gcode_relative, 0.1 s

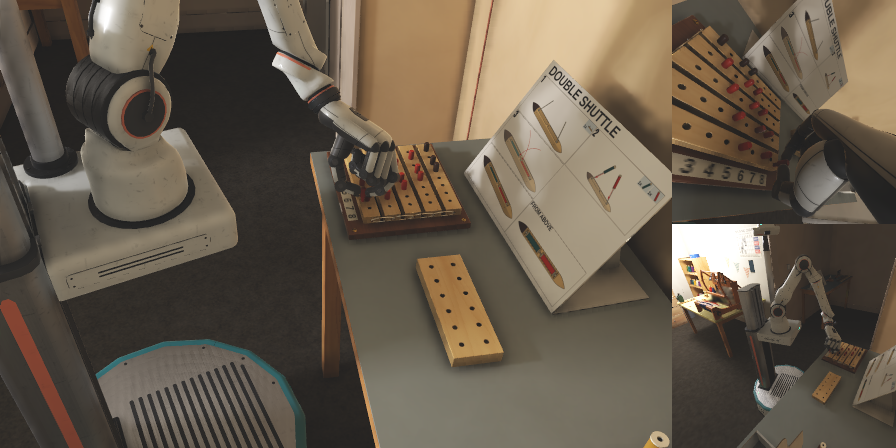R 464 -32 62, -23 -37 -90, 76 -65 8, 0, tips 24 52 154, 26 79 156, 9 64 89, -15 60 80, -31 60 72. Camera -36 -864 834, 35 67 -66, 89 -46 2

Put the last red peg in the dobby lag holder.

G91 G1 X3.7 Y-1.7 Z-2.8
